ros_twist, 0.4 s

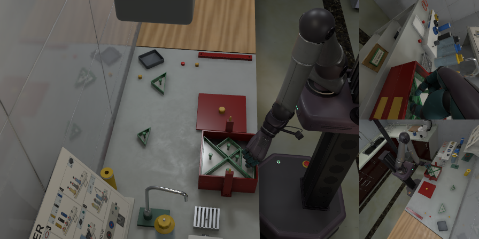R 324 274 95, 39 -10 -91, 25 97 0, 8, tips 15 30 124, 16 62 126, 7 45 63, -11 43 56, -22 42 50. Base. Camera 483 1166 1363, 7 -64 -76, -99 -11 0

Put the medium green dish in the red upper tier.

twist: {linear: {x: 0.069, y: -0.078, z: 0.156}, angular: {x: 0.02, y: 0.07, z: -0.25}}
gripper: {position: 0.010}
thumb: {thumb_x: 0.000, thumb_y: -0.007, thumb_z: 0.000}
index: {index_x: -0.003, index_y: 0.013, index_z: 0.000}
middle: {middle_x: -0.002, middle_y: -0.001, middle_z: 0.019}
ring: {ring_x: 0.001, ring_y: -0.004, ring_z: 0.011}
little: {little_x: 0.001, little_y: -0.005, little_z: 0.014}
cmd_vel: {linear: {x: 0.000, y: 0.000}, angular: {z: 0.000}}
